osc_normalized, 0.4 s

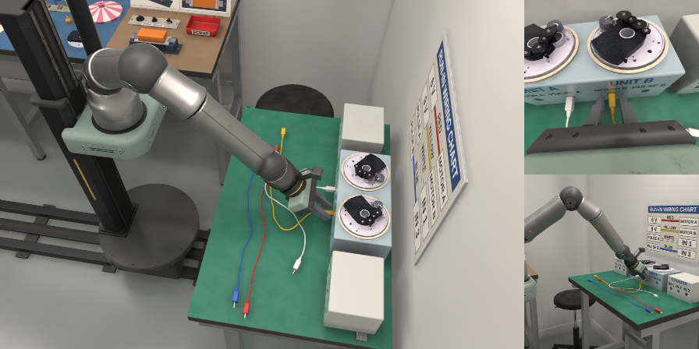R 686 -224 50, 70 -1 -72, -1 -100 0, 27. Camera 616 -885 1042, -9 60 -79, 99 16 0

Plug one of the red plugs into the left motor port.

[-0.137, -0.073, 0.122, -0.003, -0.003, -0.168, 0.51]
